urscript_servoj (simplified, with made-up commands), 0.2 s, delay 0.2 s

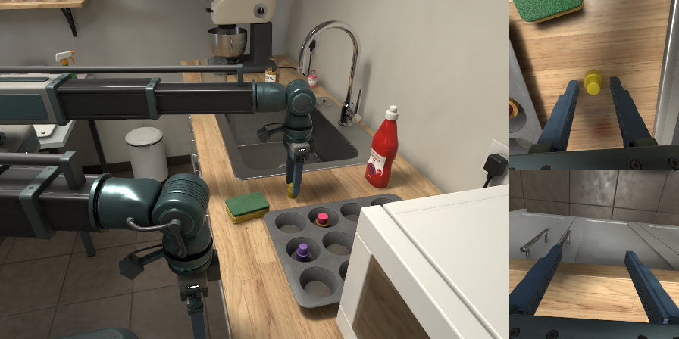R joints 16 46 46 0 -90 -16, 526 -303 37, 0 0 -100, 0 100 0, 80. L joints -11 175 187 0 -90 11, 799 21 36, 0 0 -100, 0 100 0, 40. Torso joints 696. Camera 537 -662 559, 19 81 -55, 97 -23 0
right: servoj([0.2722, 0.046, 0.046, 0.0000, -1.5715, -0.2721])
right: rq_move(0)
left: servoj([-0.1974, 0.175, 0.187, -0.0037, -1.5698, 0.1974])
left: rq_move(128)
set_torso([0.696])

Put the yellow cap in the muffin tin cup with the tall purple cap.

left: servoj([-0.1977, 0.175, 0.187, -0.0039, -1.5674, 0.1977])
left: rq_move(208)
